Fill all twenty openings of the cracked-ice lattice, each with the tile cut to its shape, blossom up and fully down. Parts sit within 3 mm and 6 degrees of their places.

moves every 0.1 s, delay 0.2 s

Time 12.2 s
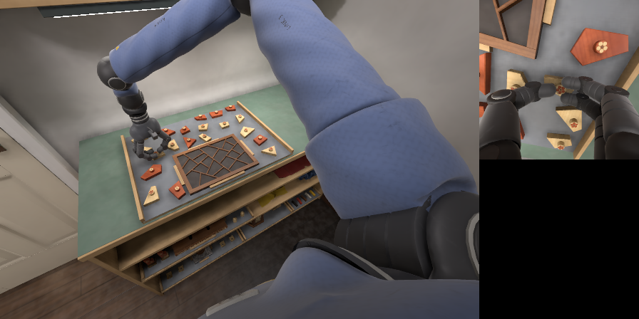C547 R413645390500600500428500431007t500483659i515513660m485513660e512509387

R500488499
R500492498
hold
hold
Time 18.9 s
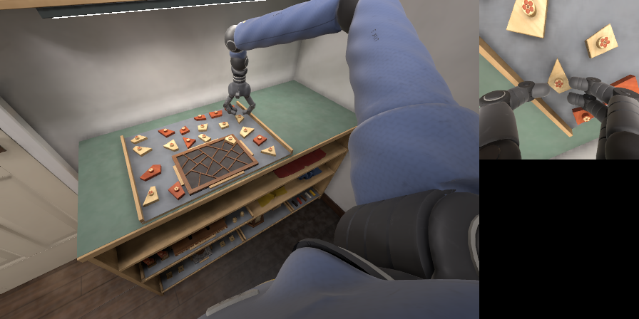C547 R502643464500600500401500517029t500474659i515525660m485525660e580521393

hold
R499498498
hold
hold
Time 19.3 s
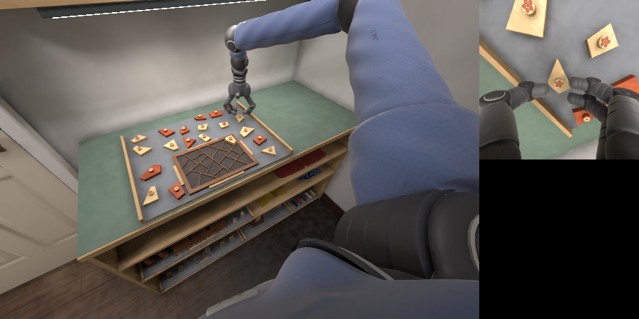C547 R502644464500600500401500517029t500474659i515525660m485525660e580521393

hold
R501504498t500506500i500495500m500495500
R502509496
R502510496m500495500
R500507498t500503500i500495500m500495500e500512503
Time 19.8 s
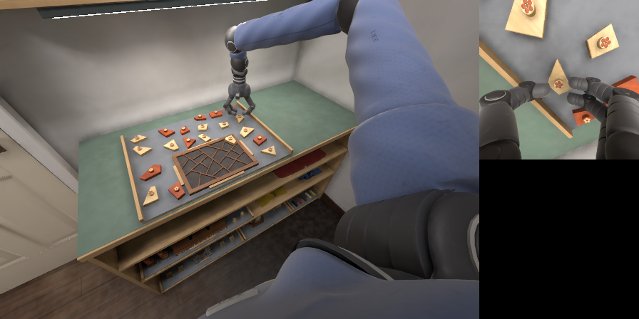C547 R503646463500600500401500517022t500477659i515522660m485522660e580522393

R499504499t500502500i500495500m500495500e500513503
Rt500502500i500495500m500495500e500513503
Rt500503500i500495500m500495500
R500498498t500504500i500495500m500495500
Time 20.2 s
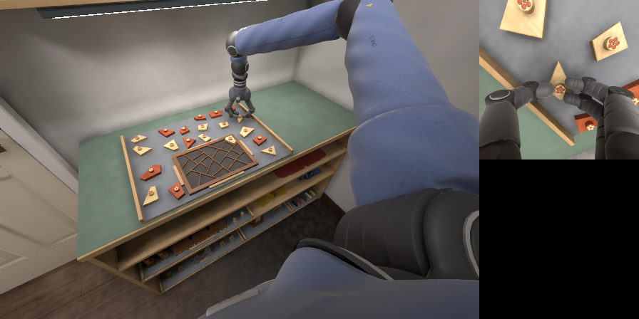C547 R503648463500600500401500517014t500481659i515516660m485517660e581526394

Rt500504500i500495500m500495500
Rt500499500i500495500m500499500
Ri500495500m500500499
R500498499t500501499i500501500m500498499
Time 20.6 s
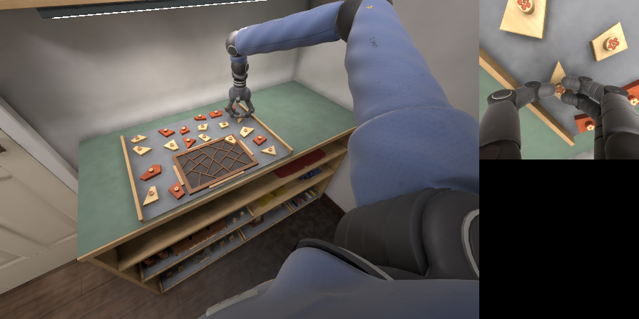C547 R503648463500600500401500517007t500483659i515511660m485514661e581526394

Rt500504499i500501500m500497499
R500497499t500504499i500501499
R499496498i500499499
R499494498t500502499i500498499
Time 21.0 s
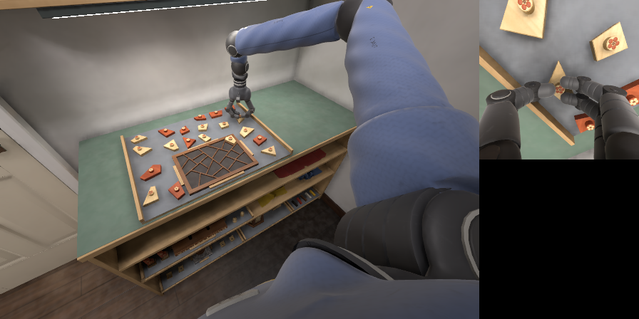C547 R503648463500600500401500517006t500483659i515511660m485513661e581526394

R499490499t500502499
R500486499
R500483499
R500484498
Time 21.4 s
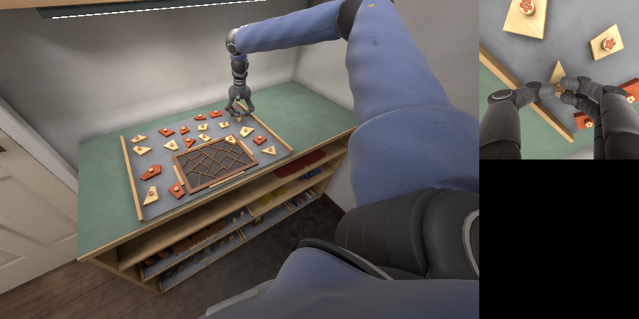C547 R503645463500600500401500517004t500484658i515510660m485512661e582525394

R500487498
R500492498
R500495499
hold
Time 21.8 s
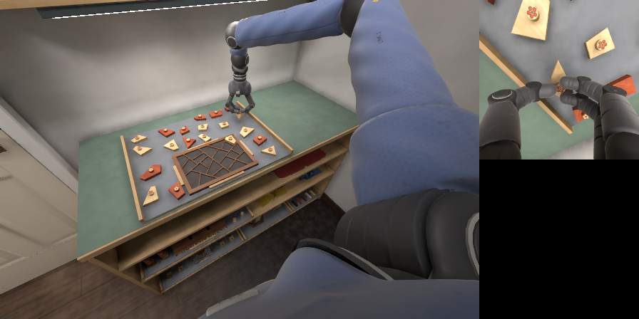C547 R503640463500600500401500517004t500485658i515510660m485512661e582523393

hold
hold
R496497493500499500500
R490497487
R481497476500498500500
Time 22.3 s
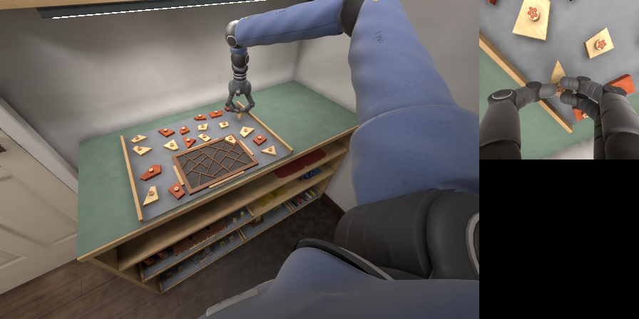C547 R503640463500600500401500517004t500485658i515510660m485512661e582523393

R473497465500498500500e494498501
R466495456500497500500e493495500
R462492451500497500500e490495501
R460493449500497500500e487497502
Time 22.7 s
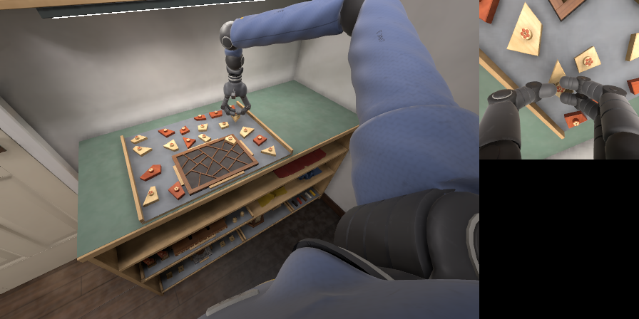C547 R494640452500600500401500514004t500485658i515510660m485512661e581521393

R460496449500497501500e484498503
R461499448499496501500m500497499e482499503
R461499449499496501500e478501504
R460498449499497501500t500502499e475500504
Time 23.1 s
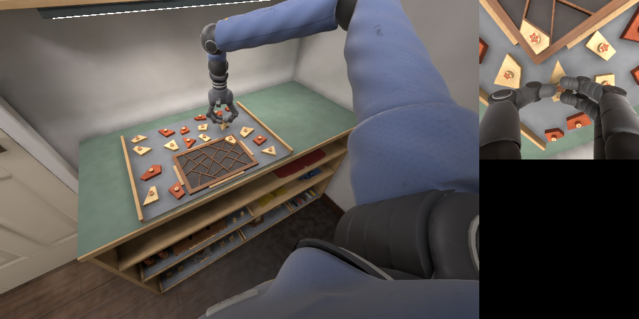C547 R478638432499600501400499509004t500485658i515510660m485512661e575519394

R460498448499497500500e472499504
R460498448499496500500e469499503
R460499448499496501500e467499502
R461499450500497501500
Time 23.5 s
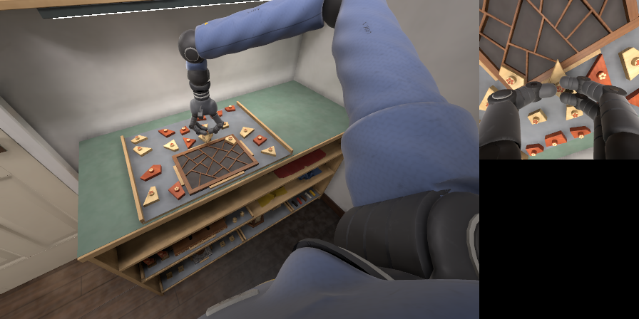C547 R462638410499600501400499504004t500485658i515510660m485512661e563517395

R464499454500497501500
R471503462
R478506471499498500500
R487507482e485504501
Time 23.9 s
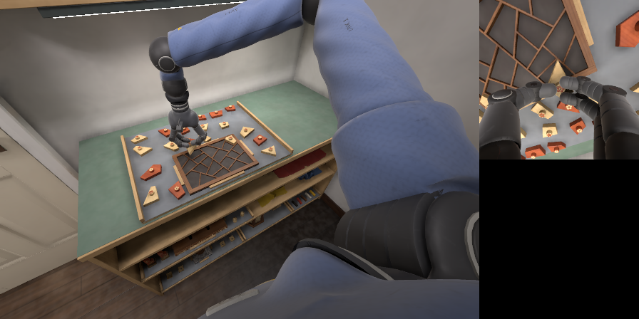C547 R447638391498600501400498499004t500485658i515510660m485512661e549517395

R493506491
R498503496
hold
R500499498500500501500
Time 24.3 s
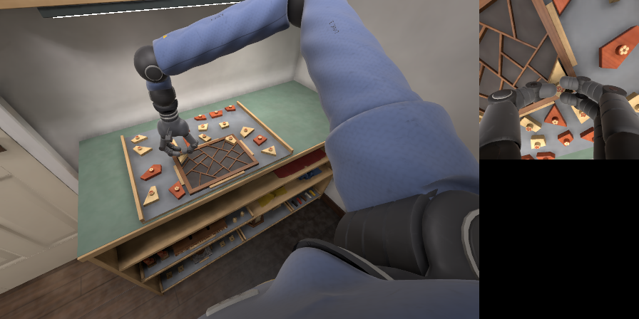C547 R442641385499600501400499499004t500485658i515510660m485512661e544518395

R499499498
hold
hold
hold
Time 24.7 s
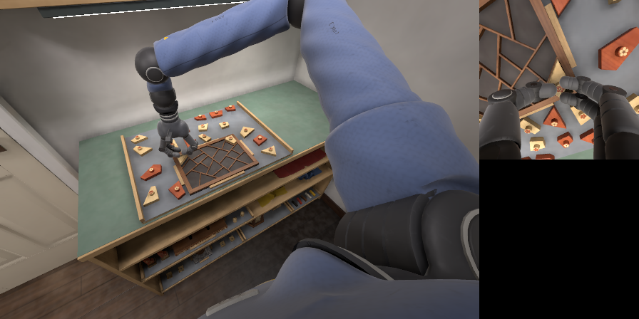C547 R442641385498600501400498499004t500485658i515510660m485512661e545518395

R500503500
R500508501
R500510500
R499508499500501500500
R499505499
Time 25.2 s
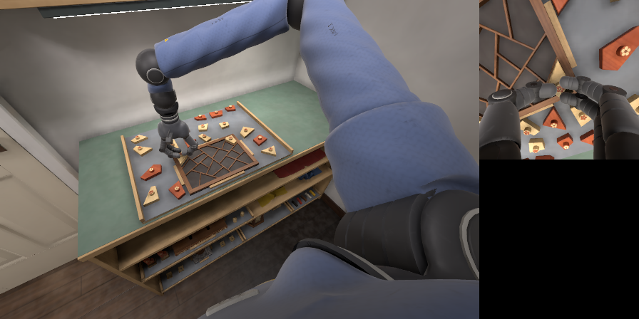C547 R442643385498600500400498498004t500485658i515510660m485512661e545519396

R500503499
R500502499
Ri500499500
Rt500503499
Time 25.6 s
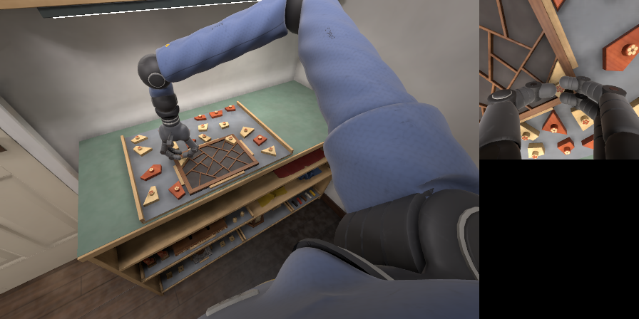C547 R442646385498600500400498499004t500484658i515509659m485512660e544521396

Rm500497499
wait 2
Rt500502499i500501500m500499499
R500500499t500497500i500506501m500504500
Rt500491501i500513501m500511500
Rt500489502i500514501m500513500
Rt500492500i500512500m500511500
Ri500506500m500505500
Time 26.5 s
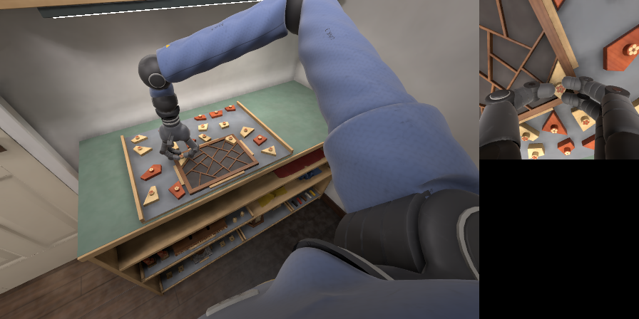C547 R442646385498600500400498499019t500477659i515519660m485520660e544522396

hold
R500497498
R500489498
R500482499
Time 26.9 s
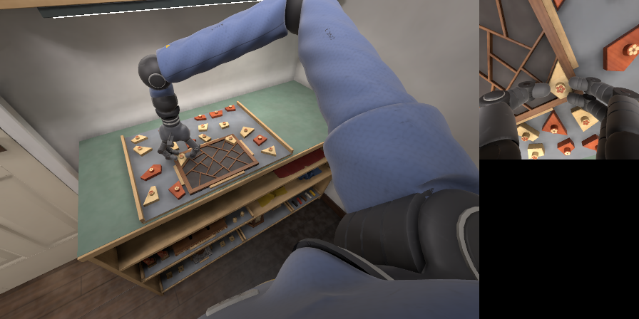C547 R442646385498600500400498499029t500474658i515525660m485525660e544521396

R499480498500500499500e500488497
R499483498500500498500
R499489498
hold
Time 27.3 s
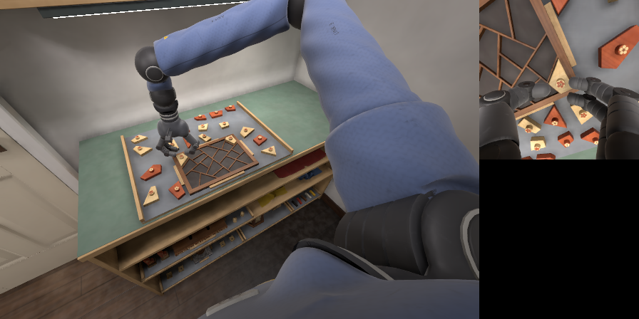C547 R442639385499600500400499499029t500474658i515525660m485525660e544517395

hold
hold
hold
hold
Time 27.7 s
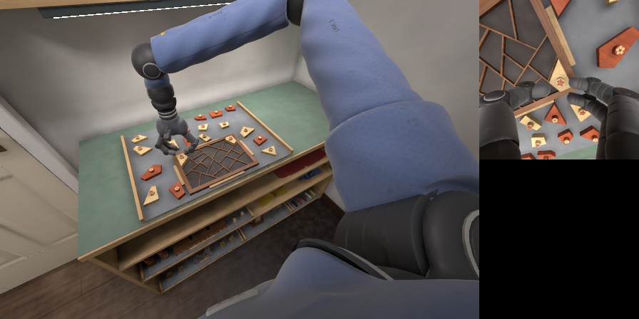C547 R442639385500600500400500499029t500474658i515525660m485525660e544516395

hold
R494502496
R487505491
R475505484500502499500
R465503477500503499500e461504497
R456502472500503500500e453503494
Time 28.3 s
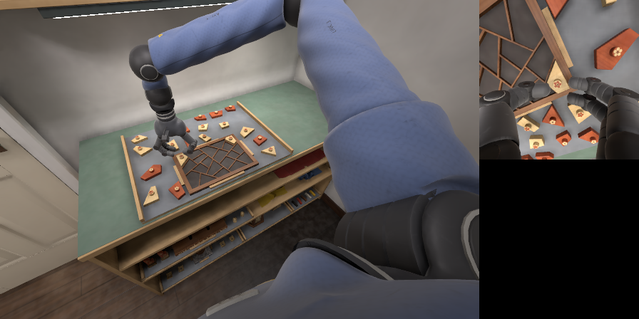C547 R439640383500600500400500500029t500474658i515525660m485525660e538518395

R454502471500503500500e453505493
R461504475500503500500e460508494
R471506481e469509495
R483505488501501501500
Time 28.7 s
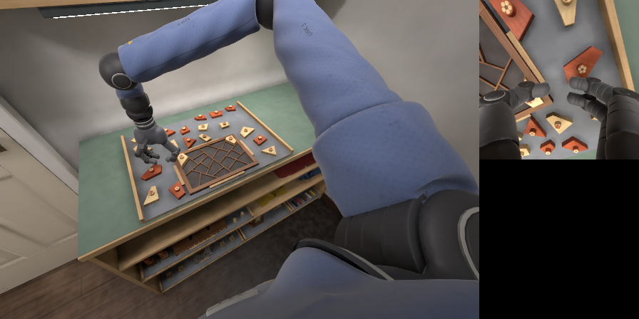C547 R421642372501600500400501504029t500474658i515525660m485525660e519519392

R492502494
R497499497500501501500
hold
hold
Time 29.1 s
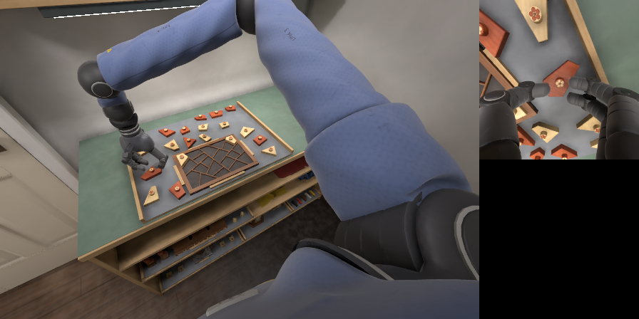C547 R415644368501600500400501506029t500474658i515525660m485525660e514520391

hold
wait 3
R501505498t500506500i500495500m500495500
R502511498
R502513498i500495500m500495500
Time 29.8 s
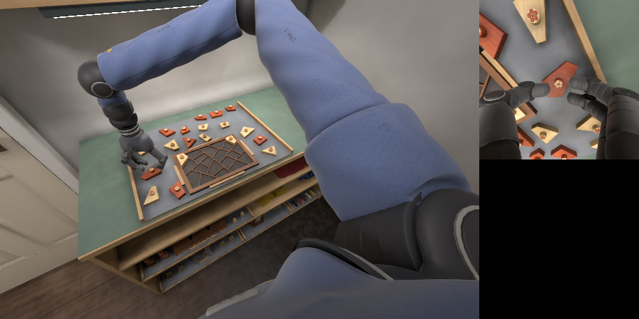C547 R415644368500600500400500507027t500475658i515524660m485524660e514521391

R501510498t500503500i500495500m500495500
R500505498t500502500i500495500m500495500
Rt500502500i500495500m500495500
R500501499t500503500i500495500m500495500
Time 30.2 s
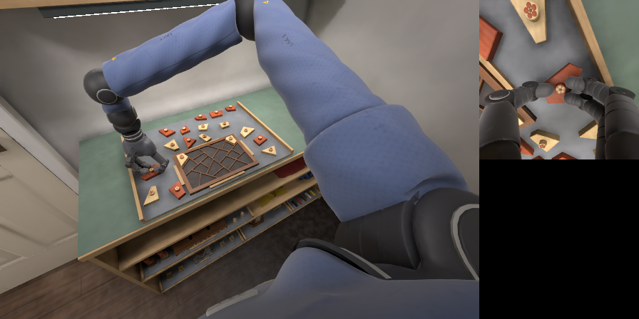C547 R416649368500600500400500507015t500480658i515518660m485518660e514524392

Rt500503500i500495500m500495500
Rt500504500m500495500
R500500499t500498500i500501500m500495500
Rt500500499i500499500m500500499
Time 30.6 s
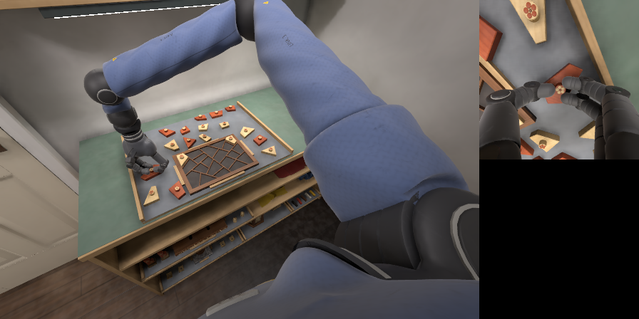C547 R416649368500600500400500507008t500483659i515513660m485512660e514524392

Rt500501499i500499499m500500499
hold
R500499499t500503500i500498500
R500497499m500499500
R499494499
R499490498
R500487498
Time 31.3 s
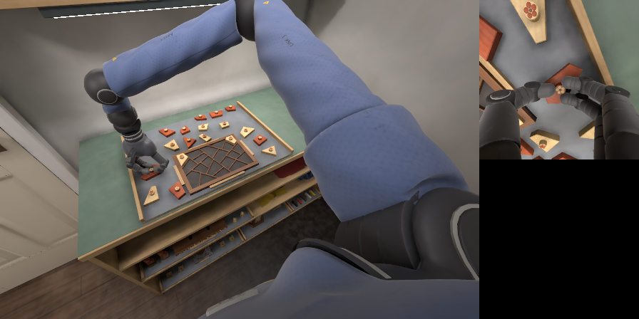C547 R416648368500600500400500507008t500483658i515513660m485512660e514524392

R500485498e502490498
R500485499
R499488499
R500492499
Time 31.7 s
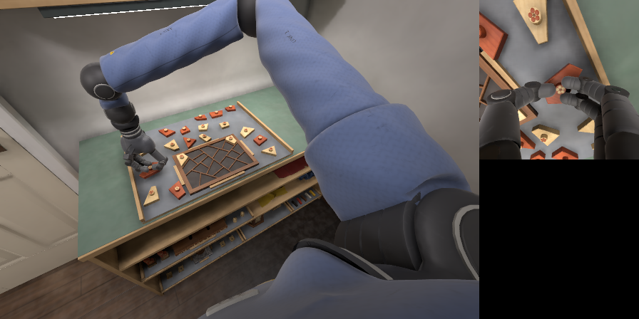C547 R416643368500600500400500507007t500483659i515513660m485512660e515520391

R500495499
hold
hold
hold
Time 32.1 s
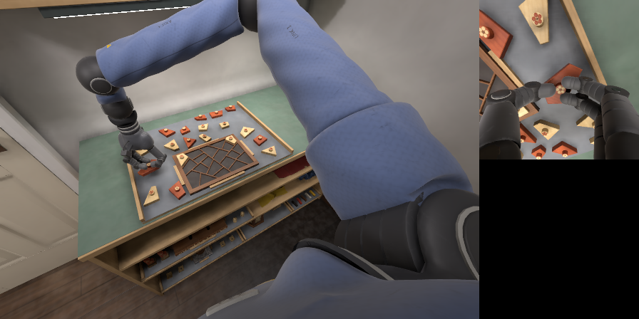C547 R416641368500600500400500507007t500483659i515513660m485512660e515519391

R505496497500496500500
R513494495500491500500
R527493493500483500500
R539495492500475500500
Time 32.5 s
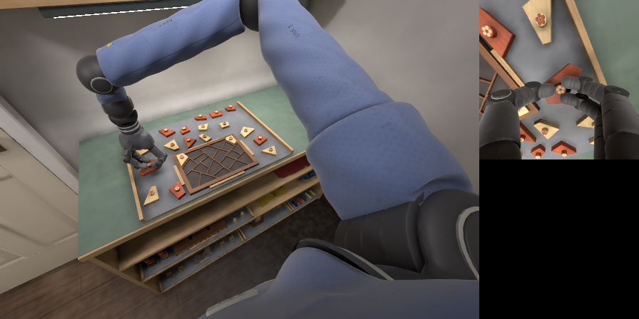C547 R418640367500600500400500501007t500483659i515513660m485512660e518518391

R550496490500469500500e542490505
R555498488499465499500e546489504
R556499487499464499500e547492503
R553500488499465499500e546496502
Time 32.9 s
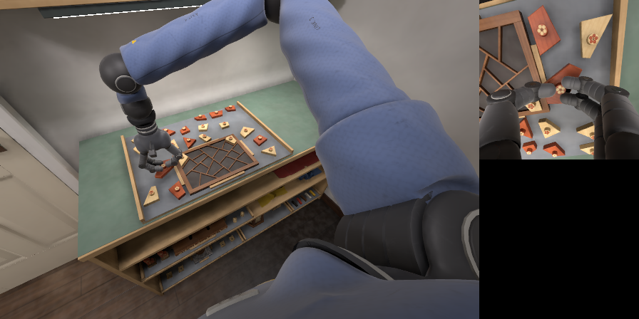C547 R437639364499600500409499460007t500483659i515513660m485512660e534513393

R543502490499472499500e538499502
R532504492499480499500
R519507495500488499500
R509507497500493499500
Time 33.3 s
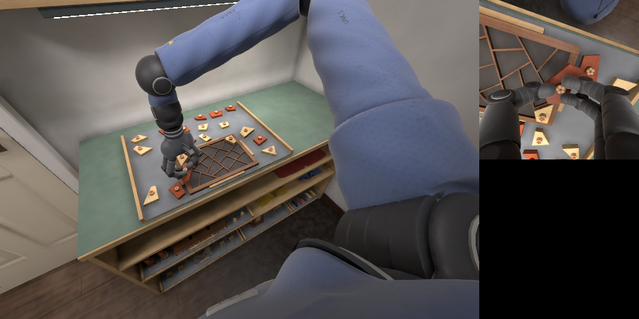C547 R455640360499600499432499426007t500483659i515513660m485512660e550512394

R502504498
hold
R500499499
hold
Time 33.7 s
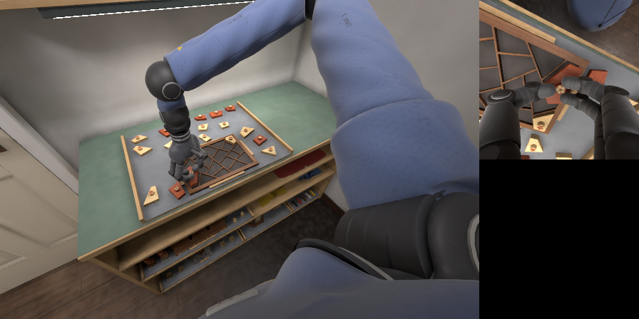C547 R458642359500600499437499422007t500483659i515513660m485512660e551513394

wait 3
R500503498
R501508498499500500500
R501510499
R501508499
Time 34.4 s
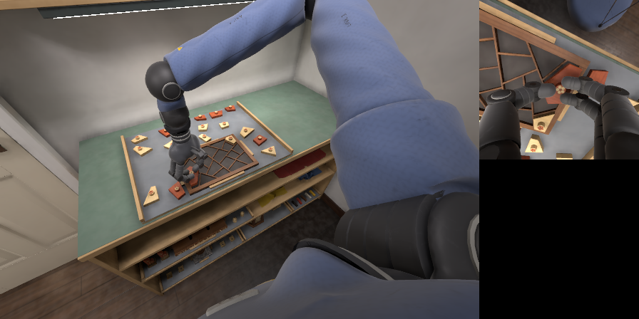C547 R458643359500600499437499422007t500483659i515513660m485512660e551515395

R500506498
R500504498
hold
hold
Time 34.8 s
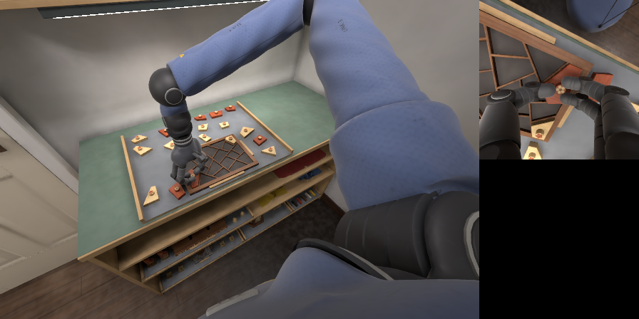C547 R459647359500600498437499422007t500483659i515513660m485512660e551517395

hold
Rt500501499m500499500
Rt500500501i500499500m500499500
R500499499t500498500i500502500m500502500
Rt500497500i500503500m500503500
Rt500495500i500505500m500505500
R499498499t500491500i500510500m500510500
R499493499t500489501i500511500m500513500
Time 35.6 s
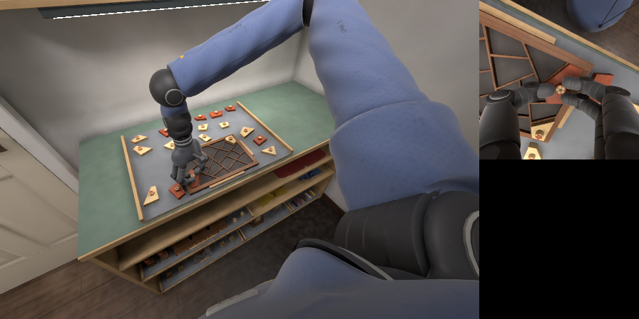C547 R459647359500600498437499422012t500481658i515515660m485515660e551517395

R498487498t500492500i500508500m500509500e504492498
R493485495t500499500m500504500e498490497
R485487490i500501500e486492497
R469492483501501500500e468495498
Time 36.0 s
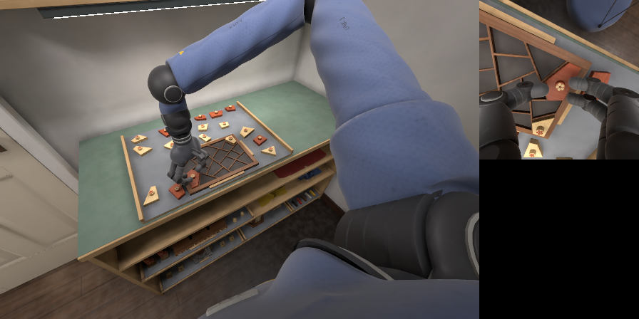C547 R458643359500600498437498422032t500471658i515525660m485526660e550514394

R455495476e450497496
R444498470501501500500e437500493
R442499468501502500500e435502490
R451502472e445506490
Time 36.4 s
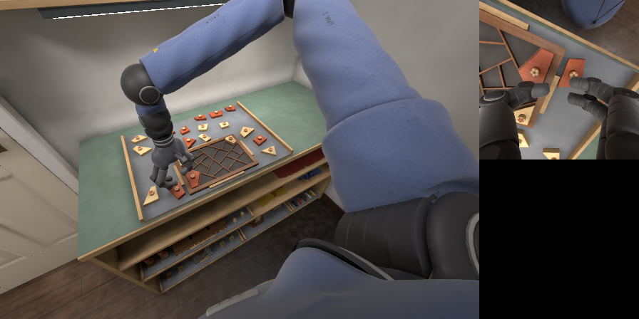C547 R441641350500600499436500423030t500473658i515525660m485525660e530512392

R464506479e460507492
R479505488e478508496
R490502494
R496500497
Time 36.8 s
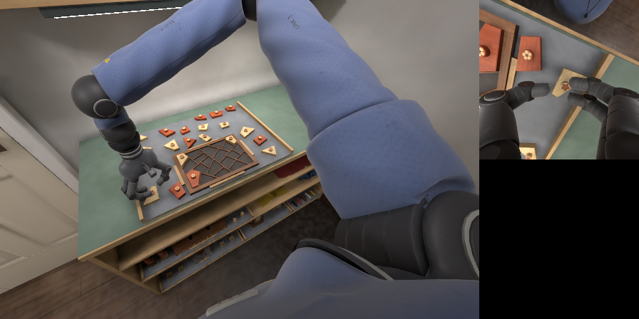C547 R426643342501600500435500424030t500473658i515525660m485525660e512513388

hold
hold
R499499498501501500500
hold
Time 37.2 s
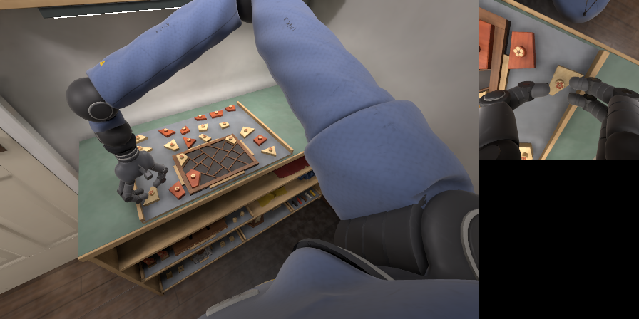C547 R424644341500600500435500424030t500473658i515525660m485525660e511514388

R500499499500500500500
hold
R500499499
hold
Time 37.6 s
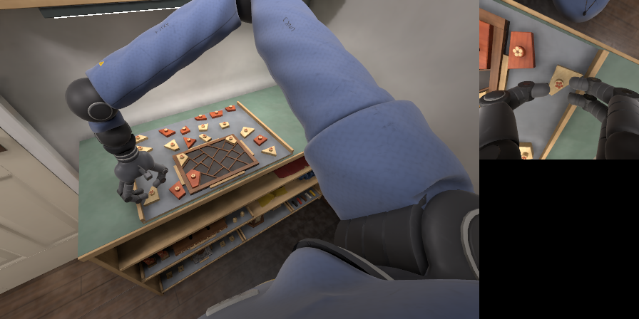C547 R424644341500600500435500424030t500473658i515525660m485525660e511514388

hold
R500505500t500505500i500495500m500496500
R501511501
R501513500m500496500
R500509499t500503500i500495500m500496500
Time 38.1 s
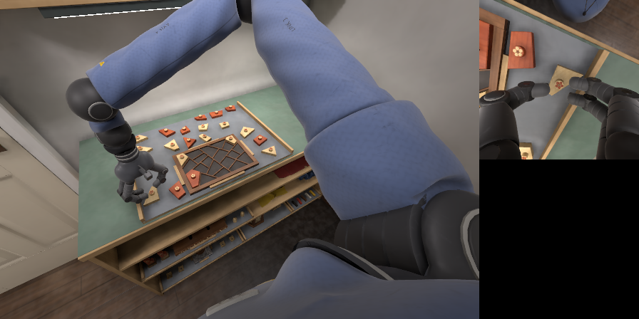C547 R424645341500600500434500424026t500475658i515524660m485524660e511515389

R499504499t500502500i500495500m500496500
R499501498t500502500i500495500m500496500
Rt500503500i500496500m500496500
Rt500503500i500496500m500496500
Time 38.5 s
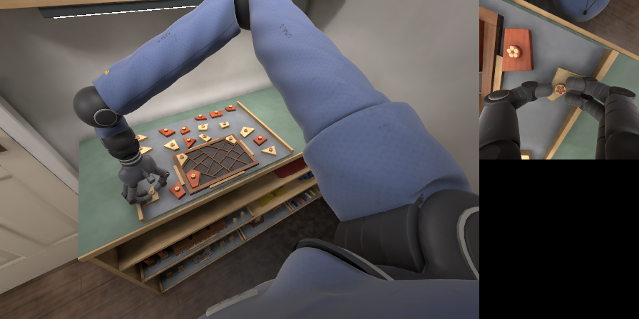C547 R424649342500600500434500424017t500479658i515518659m485519660e510517389

Rt500504501i500496501m500496501
R500500499i500496501m500496501
Rt500499500i500501500m500495500
R500500499i500501500m500495500
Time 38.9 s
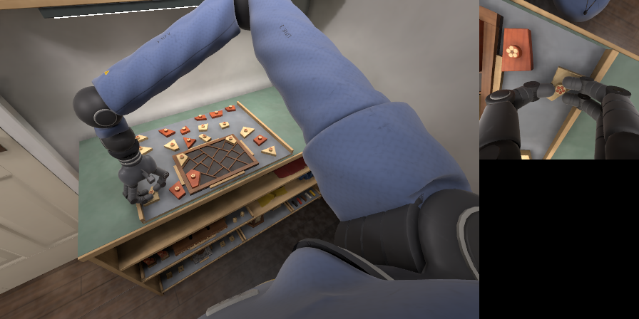C547 R424649342500600500434500424010t500482659i515514660m485515660e510517389

Rt500501499i500499499m500499499
R500499499t500504499i500497500
R500497499t500504499
R500495498
